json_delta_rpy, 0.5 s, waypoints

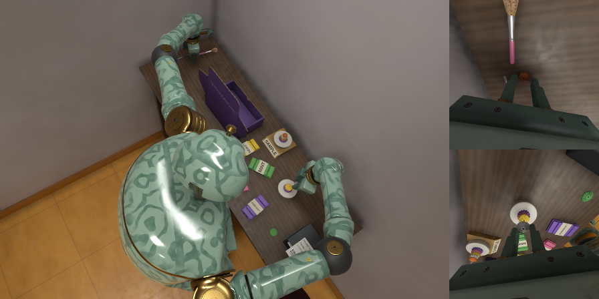R 464 77 106, -17 12 -98, -56 -83 -1, 23. L 175 789 25, -1 0 -100, 1 -100 0, 30. Base. Camera 39 -197 1200, 15 38 -91, 98 -19 8

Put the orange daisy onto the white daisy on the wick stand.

{"right": {"grip": 0.16}, "left": {"position": {"x": 0.9, "y": -0.5, "z": -12.2}, "rotation": {"roll": 0.0, "pitch": -0.1, "yaw": 0.0}}, "base": {"forward": -0.1, "left": -0.1, "turn_left": 0.0}}
